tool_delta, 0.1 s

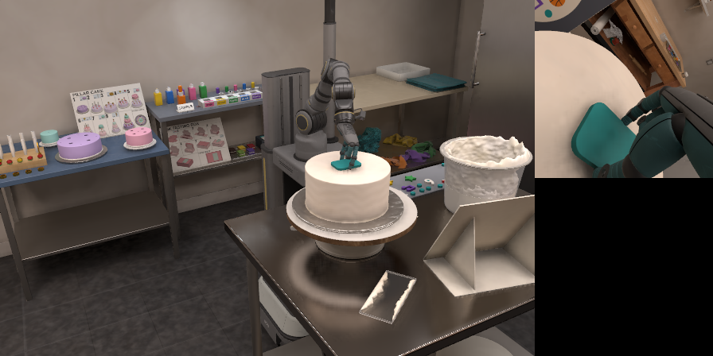R 216 619 1435, -19 98 -4, 22 0 -98, 38, tips 12 4 104, 12 71 106, 5 37 54. Base. Camera 895, -2 42 91, 100 4 0

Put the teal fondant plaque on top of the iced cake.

R502504500500500500485t500507500i500493500m500500500 B500500500
